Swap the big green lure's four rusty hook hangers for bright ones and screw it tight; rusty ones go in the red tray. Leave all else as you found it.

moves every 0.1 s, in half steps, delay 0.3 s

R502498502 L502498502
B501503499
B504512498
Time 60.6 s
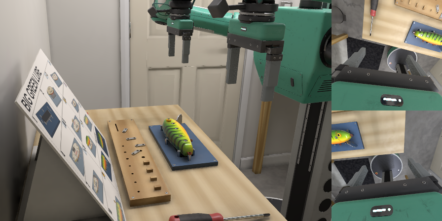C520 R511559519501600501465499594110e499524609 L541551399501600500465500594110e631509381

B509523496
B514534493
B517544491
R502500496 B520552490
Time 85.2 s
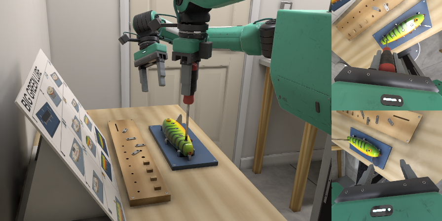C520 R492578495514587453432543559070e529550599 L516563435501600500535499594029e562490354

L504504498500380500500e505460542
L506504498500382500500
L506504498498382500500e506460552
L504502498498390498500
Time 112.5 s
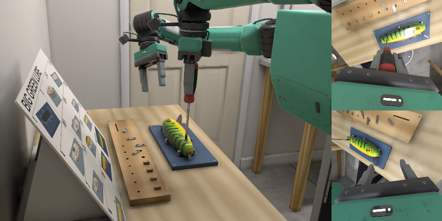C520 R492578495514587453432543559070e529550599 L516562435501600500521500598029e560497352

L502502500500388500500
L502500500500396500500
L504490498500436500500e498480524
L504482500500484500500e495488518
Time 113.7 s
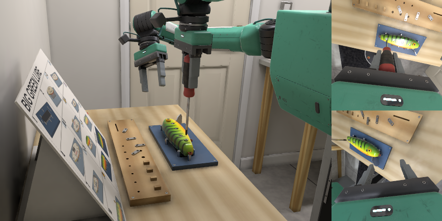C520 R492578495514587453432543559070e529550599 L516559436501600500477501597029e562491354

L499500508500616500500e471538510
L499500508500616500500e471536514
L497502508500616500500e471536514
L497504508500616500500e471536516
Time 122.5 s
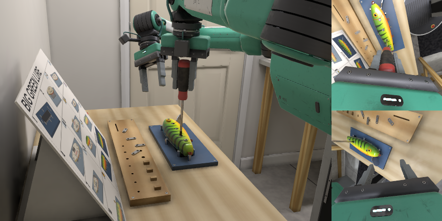C520 R492578495514587453432543559070e529550599 L512563443501600500598499483029e549513356

L504502498500382500500
L504502500500382500500e499472518
L504502500500380500500
L504502500500380500500e500472522
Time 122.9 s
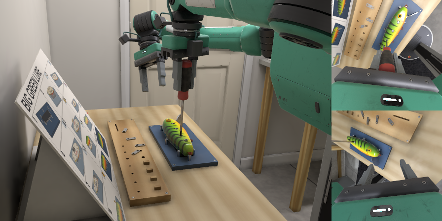C520 R492578495514587453432543559070e529550599 L513563443501600500575500566029e551507356

L502502498500382500500
L502502498500382500500e500470526
L502502498498382500500
L504502500498382500500e502466528
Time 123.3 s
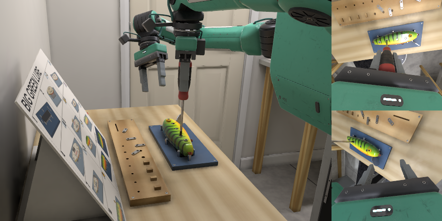C520 R492578495514587453432543559070e529550599 L513563443501600500496500600029e553500358

L504502498498382500500
L504502498498390500500e502468530
L504494498500430500500
L504488500498482500500
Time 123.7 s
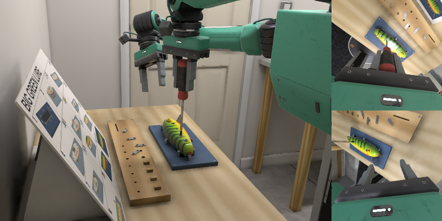C520 R492578495514587453432543559070e529550599 L513563443501600500420501559029e556492360

L504488500498546500500
L504494500500594500500e476536498
L504498496502614500500
L504498496500618500500e474544498
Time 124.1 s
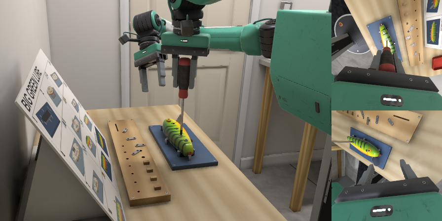C520 R492578495514587453432543559070e529550599 L513562443501600499404501528029e559487362

L504500496500618500500
L504500498500620500500e474542504
L504500498500618500500
L504500498500618500500e478538506
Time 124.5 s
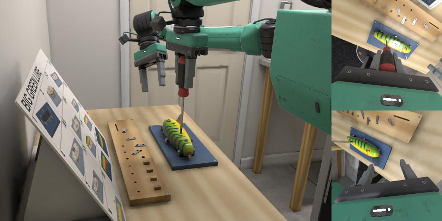C520 R492578495514587453432543559070e529550599 L513561443501600499458501591029e556494359

L502500498500618500500
L502500498500618500500e479536508
L502500498500618500500
L502500498500618500500e481534508
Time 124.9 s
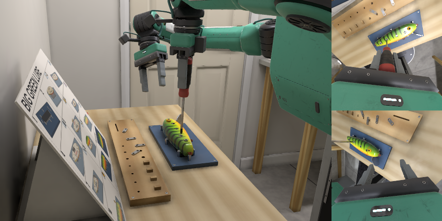C520 R492578495514587453432543559070e529550599 L513561442501600500544500590029e553502357

L502500498500620502500
L502500498500620502500e483534509
L502500498500618500500
L502500500500618500500e483528513
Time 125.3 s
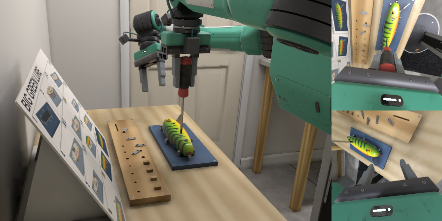C520 R492578495514587453432543559070e529550599 L513561442501600500594499533029e550509356

L502500500500618500500
L502500500500618500500e485524513
L502500500500618500500
L502498500500618502500
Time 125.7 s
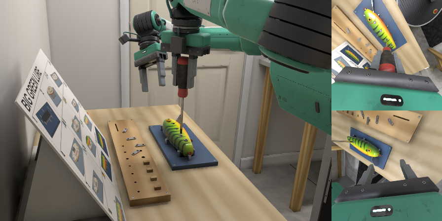C520 R492578495514587453432543559070e529550600 L512561442501600500585499447029e549515356

L502498500500618502500e485526515
L504500502500612500500
L504500502500570500500
hold
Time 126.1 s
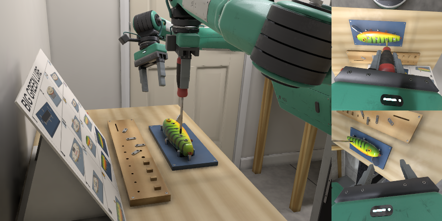C520 R492578495514587453432543559070e529550600 L512561443501600500502500400029e547521356

L504500498502504500500
hold
L502498498500500500500
hold
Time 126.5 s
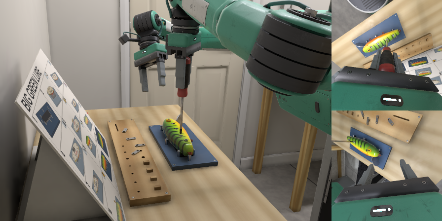C520 R492578495514587453432543559070e529550599 L512561443501600499461500408029e546524357

L504500500
L504504498e495496510
L504508498e493500513
L504508498
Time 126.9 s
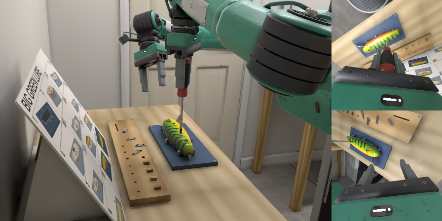C520 R492578495514587453432543559070e529550599 L512561443501600500460500408029e546524357

L504508500500492500500
L504506498500452500500
L504504498500406500500
L504502498500384500500e499482508
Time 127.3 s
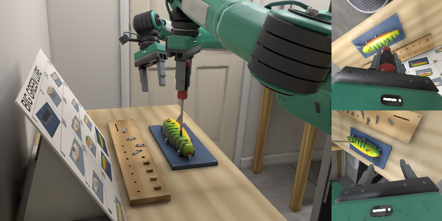C520 R492578495514587453432543559070e529550599 L512563443501600500461500408029e546523357

L504502498500382500500
L504502498500382500500
L504502498500382500500e497482512
L504502498500380500500
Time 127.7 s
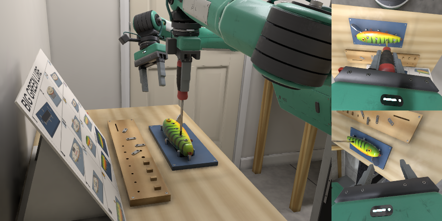C520 R492578495514587453432543559070e529550599 L512563443501600500528500404029e547521356

L504502498500380500500e499478512
L504502498500382500500
L504502498500382500500e499478512
L504502500500380500500
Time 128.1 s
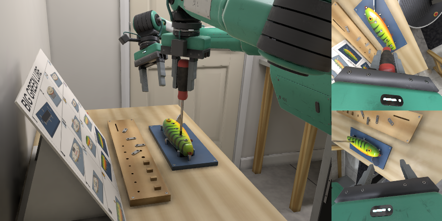C520 R492578495514587453432543559070e529550599 L512563443500600500592499462029e548516356

L504502500500380500500e499476514
L504502500500382500500
L504502498500382500500e499476516
L504502498500382500500
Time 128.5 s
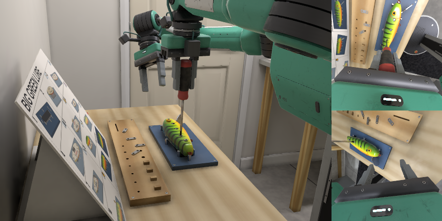C520 R492578495514587453432543559070e529550599 L513563443501600499588500548029e550511356

L502502498500382500500e501474518
L502502500500380500500
L504502500500380500500e500470524
L504502500498382500500
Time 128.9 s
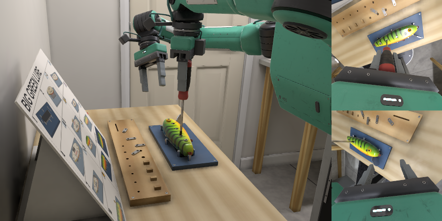C520 R492578495514587453432543559070e529550599 L513563443501600500518500598029e552504357

L502502498500382500500e502468524
L502502498500382500500
L502502498498390500500
L504494500498432500500
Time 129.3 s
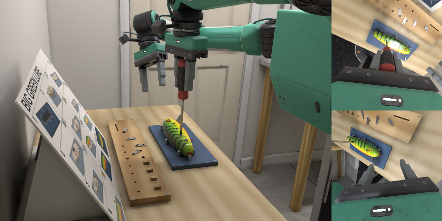C520 R492578495514587453432543559070e529550599 L513563443501600500443501582029e555497359

L504488500498482500500
L504488498500546500500e487512509
L504494498500594500500e480530502
L504498498500614500500
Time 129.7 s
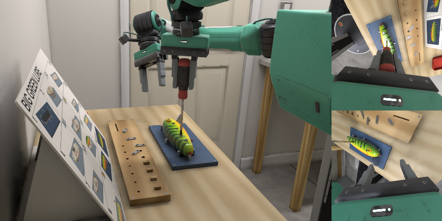C520 R492578495514587453432543559070e529550599 L513562443501600500403501522029e557490361

L504500498500618500500e474544498
L504500498500618500500
L504500498500618500500
L504500498500618500500e480540502
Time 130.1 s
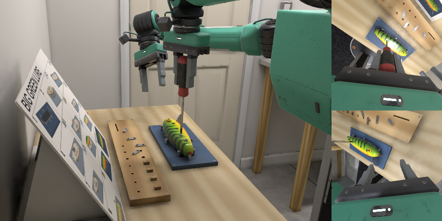C520 R492578495514587453432543559070e529550599 L513561443501600499439501579029e555494359

L504500498500618500500
L504498498500618500500e481534508
L502500498500618500500
L502500496500618500500e483532507
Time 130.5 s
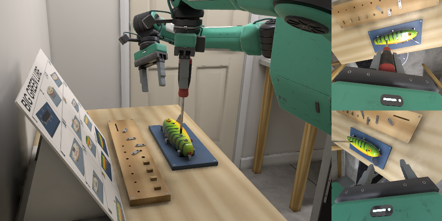C520 R492578495514587453432543559070e529550599 L513561443501600500512500599029e553503357

L502500498500620500500
L502500498500620500500
L502500498500618500500e483530511
L502500500500618500500
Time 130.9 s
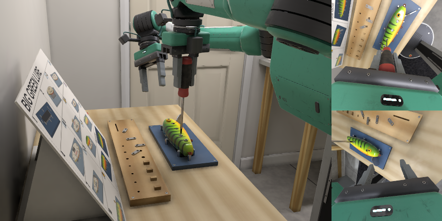C520 R492578495514587453432543559070e529550599 L513561442501600500590499544029e551509356

L502498500500618500500e485526511
L502500500500618500500
L502500500500618502500
L502500500500618500500e485528513
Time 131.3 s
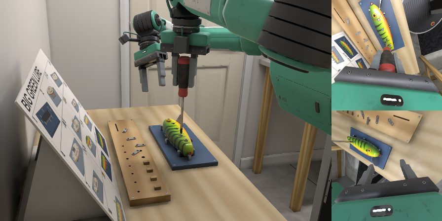C520 R492578495514587453432543559070e529550599 L512561443501600500590499457029e549515356

L502498500500618500500e487522513
L502500502500618500500
L504500502500612500500e487520515
L504500500500570500500
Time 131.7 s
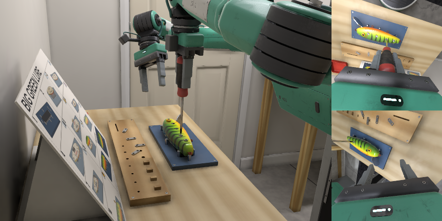C520 R492578495514587453432543559070e529550599 L512561443501600499534499406029e547521356

hold
L504500498502504500500
hold
hold
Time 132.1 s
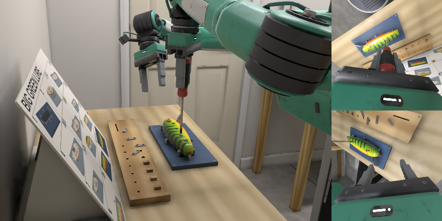C520 R492578495514587453432543559070e529550599 L512561443501600499462500408029e546524357

L502502498
L502506498
L504510500
L504510500500492500500
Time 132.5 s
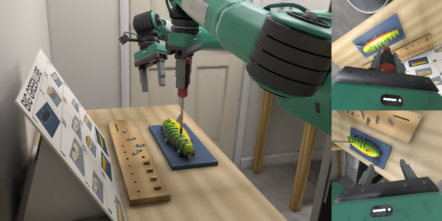C520 R492578495514587453432543559070e529550599 L512561443501600500460500408029e546524357

L504504498500450500500
L504504498500406500500e497488508
L504502498500386500500
L504502498500382500500
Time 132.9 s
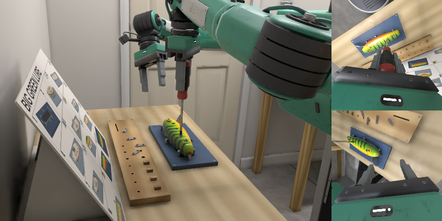C520 R492578495514587453432543559070e529550599 L512563443501600500467500406029e546525357

L504502498500382500500e499480510
L504502498500382500500
L504502498500382500500
L504502500500382500500e497482512
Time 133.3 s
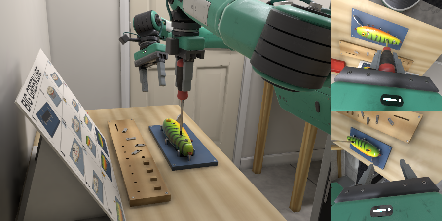C520 R492578495514587453432543559070e529550599 L512563443501600500549500413029e547522356

L504502500500382500500
L504502500500380500500e499478512
L504502498500382500500
L504502498500382500500e499478512
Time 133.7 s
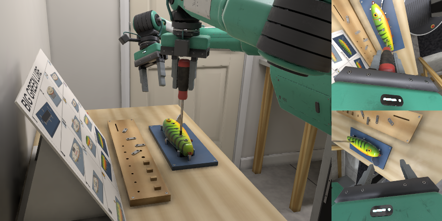C520 R492578495514587453432543559070e529550599 L512563443501600500599499483029e548517356

L504502498500382500500
L504502500500382500500e499476514
L504502500500380500500
L502502500500380500500e501474516
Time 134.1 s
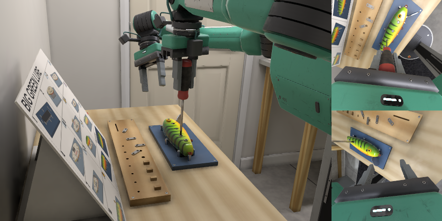C520 R492578495514587453432543559070e529550599 L513563443501600500575500566029e550511356

L502502498500382500500
L502502498500382500500e502472520
L504502498500382502500
L504502500498382502500
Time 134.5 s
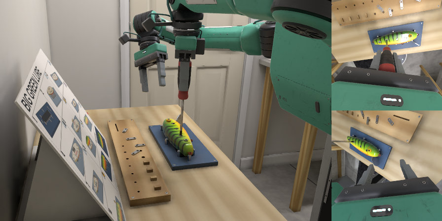C520 R492578495514587453432543559070e529550599 L513563443501600500496500600029e552504357

L502502500498382500500e500468526
L502502498500390500500
L502494498500430500500
L504488500500482500500
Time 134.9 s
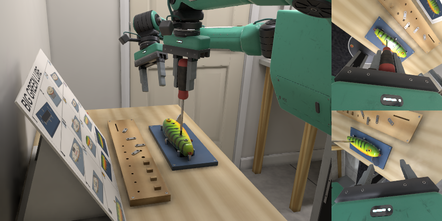C520 R492578495514587453432543559070e529550599 L513563443501600500420501559029e554497358

L504488500498546500500e487512509
L504494498500594502500e480530504
L504498498500614500500
L506500496500618500500e476542502
